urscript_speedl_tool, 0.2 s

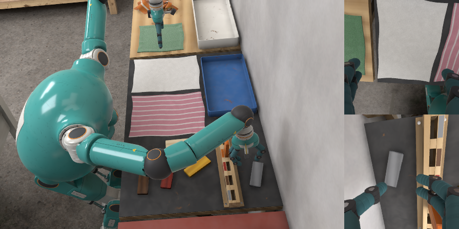R 187 1081 749, 15 99 0, -99 15 -1, 47, tips 0 -32 145, 12 31 146, -12 31 146. L -134 985 1400, 0 100 0, 5 0 -100, 126, tips 0 75 145, 12 -74 147, -12 -74 147. Base. Camera 1201, -6 74 67, 100 8 0

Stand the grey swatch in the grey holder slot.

speedl(in_tool([0.054, -0.055, 0.122, -0.50, 0.07, 0.72]), a=5) # right
rq_move(161) # right
set_thumb([0.000, 0.000, 0.000]) # right
set_index([0.000, 0.000, 0.000]) # right
set_middle([0.000, 0.000, 0.000]) # right
speedl(in_tool([0.000, 0.000, 0.000, 0.00, 0.00, 0.00]), a=5) # left
rq_move(0) # left
set_thumb([0.000, 0.000, 0.000]) # left
set_index([0.000, 0.000, 0.000]) # left
set_middle([0.000, 0.000, 0.000]) # left
set_base([0.000, 0.000, 0.00])
